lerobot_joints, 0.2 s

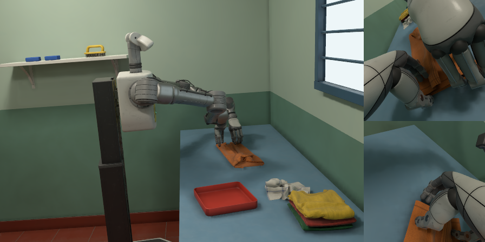R joints 82 -3 -99 68 75 -29 15, 537 315 826, -1 -2 -100, 15 99 -2, 43, tips 14 21 135, 25 80 135, 7 81 135, -12 81 132. L joints 56 60 -70 77 123 -55 -76, 644 320 826, 1 -5 -100, -8 99 -5, 43, tips 14 -21 134, 25 -81 136, 6 -81 136, -11 -81 131. Torso joints 763. Base. Camera 41 -1830 1482, 12 97 -22, 99 -14 -7
{"right_j1.pos": 81.7, "right_j2.pos": -3.3, "right_j3.pos": -98.5, "right_j4.pos": 68.1, "right_j5.pos": 75.1, "right_j6.pos": -29.4, "right_j7.pos": 15.1, "right_grip.pos": 41, "right_thumb_x.pos": 13.8, "right_thumb_y.pos": 21.5, "right_thumb_z.pos": 134.5, "right_index_x.pos": 24.6, "right_index_y.pos": 80.5, "right_index_z.pos": 135.3, "right_middle_x.pos": 6.7, "right_middle_y.pos": 80.5, "right_middle_z.pos": 135.5, "right_ring_x.pos": -11.6, "right_ring_y.pos": 80.7, "right_ring_z.pos": 131.7, "left_j1.pos": 55.6, "left_j2.pos": 59.7, "left_j3.pos": -69.7, "left_j4.pos": 77.5, "left_j5.pos": 122.6, "left_j6.pos": -54.6, "left_j7.pos": -75.7, "left_grip.pos": 42, "left_thumb_x.pos": 13.8, "left_thumb_y.pos": -21.3, "left_thumb_z.pos": 134.0, "left_index_x.pos": 25.2, "left_index_y.pos": -80.6, "left_index_z.pos": 135.8, "left_middle_x.pos": 6.4, "left_middle_y.pos": -80.8, "left_middle_z.pos": 135.7, "left_ring_x.pos": -11.2, "left_ring_y.pos": -80.9, "left_ring_z.pos": 131.4, "t1.pos": 763.2, "forward.pos": 0.0, "left.pos": 0.0, "turn_left.pos": 0.0}

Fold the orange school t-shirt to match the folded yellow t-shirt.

{"right_j1.pos": 80.2, "right_j2.pos": -4.2, "right_j3.pos": -97.7, "right_j4.pos": 66.4, "right_j5.pos": 74.6, "right_j6.pos": -29.9, "right_j7.pos": 13.5, "right_grip.pos": 42, "right_thumb_x.pos": 13.3, "right_thumb_y.pos": 22.1, "right_thumb_z.pos": 134.5, "right_index_x.pos": 24.5, "right_index_y.pos": 80.5, "right_index_z.pos": 135.3, "right_middle_x.pos": 6.7, "right_middle_y.pos": 80.6, "right_middle_z.pos": 135.5, "right_ring_x.pos": -11.5, "right_ring_y.pos": 80.8, "right_ring_z.pos": 131.7, "left_j1.pos": 55.1, "left_j2.pos": 58.7, "left_j3.pos": -69.5, "left_j4.pos": 75.8, "left_j5.pos": 122.8, "left_j6.pos": -55.2, "left_j7.pos": -77.2, "left_grip.pos": 42, "left_thumb_x.pos": 14.3, "left_thumb_y.pos": -21.7, "left_thumb_z.pos": 134.1, "left_index_x.pos": 25.1, "left_index_y.pos": -80.6, "left_index_z.pos": 135.8, "left_middle_x.pos": 6.4, "left_middle_y.pos": -80.8, "left_middle_z.pos": 135.7, "left_ring_x.pos": -11.2, "left_ring_y.pos": -81.0, "left_ring_z.pos": 131.4, "t1.pos": 762.4, "forward.pos": 0.0, "left.pos": -0.1, "turn_left.pos": 0.0}
